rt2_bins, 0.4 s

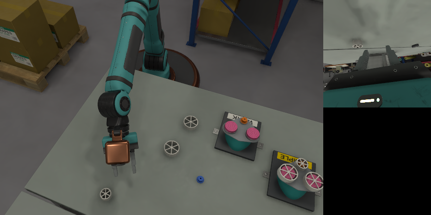R 917 8 69, 70 21 -69, -29 96 0, 49. Camera 1244 164 884, -59 -6 -80, -11 99 0

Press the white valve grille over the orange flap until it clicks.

0 155 94 115 129 129 124 141
